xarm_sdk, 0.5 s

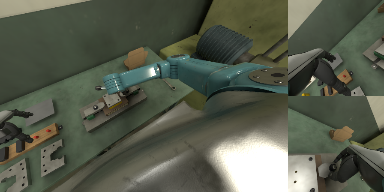R 431 -132 954, 1 0 -100, 69 -73 0, 21, tips 12 22 124, 16 73 125, 7 44 68. L 424 294 1051, 0 0 -100, -100 0 0, 96, tips 15 12 123, 21 -106 124, 4 -106 125. Base. Head -34 59. Camera 96 -37 1441, 42 -28 -86, -55 -83 0
right.set_servo_cartesian([431.4, -131.6, 954.3, 179.7, -0.5, 43.3])
right.set_gripper_position(188)
right.move_thumb(12.4, 22.0, 123.8)
right.move_index(16.2, 72.5, 125.0)
right.move_middle(6.6, 43.9, 68.0)
left.set_servo_cartesian([423.7, 294.3, 1051.2, -180.0, 0.0, -90.0])
left.set_gripper_position(850)
left.move_thumb(15.1, 12.0, 123.1)
left.move_index(21.2, -105.7, 124.2)
left.move_middle(4.1, -106.2, 125.3)
base.move(0.0, 0.0, 0.0)
head.move(-33.6, 59.3)

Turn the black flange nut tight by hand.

right.set_servo_cartesian([429.4, -132.4, 954.3, 180.5, -5.9, 51.9])
right.set_gripper_position(182)
right.move_thumb(14.3, 21.4, 124.7)
right.move_index(15.5, 72.2, 125.4)
right.move_middle(6.6, 43.4, 73.3)
base.move(0.1, 0.0, 0.0)
